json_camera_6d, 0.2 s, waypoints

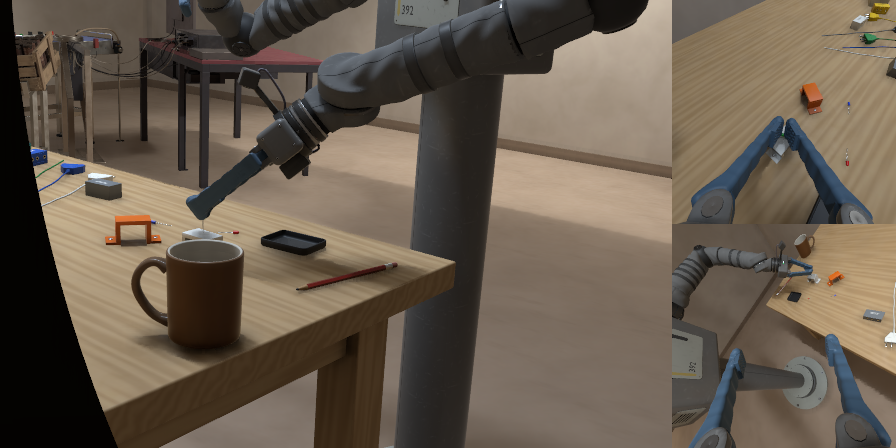R -208 -418 1538, 39 79 -48, -91 41 -7, 124. L -180 -25 1135, -79 60 12, 6 -12 99, 3. Camera 1169, 5 -96 -27
{"right": {"position": [-0.208, -0.418, 1.538], "rotation": [-0.145, -0.461, -0.876, -0.909, 0.411, -0.066], "gripper": 0.124}, "left": {"position": [-0.180, -0.025, 1.135], "rotation": [-0.607, -0.792, -0.061, 0.057, -0.120, 0.991], "gripper": 0.003}}

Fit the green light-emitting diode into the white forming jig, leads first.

{"right": {"position": [-0.208, -0.418, 1.538], "rotation": [-0.145, -0.461, -0.876, -0.909, 0.411, -0.066], "gripper": 0.124}, "left": {"position": [-0.180, -0.021, 1.136], "rotation": [-0.607, -0.792, -0.061, 0.057, -0.120, 0.991], "gripper": 0.002}}
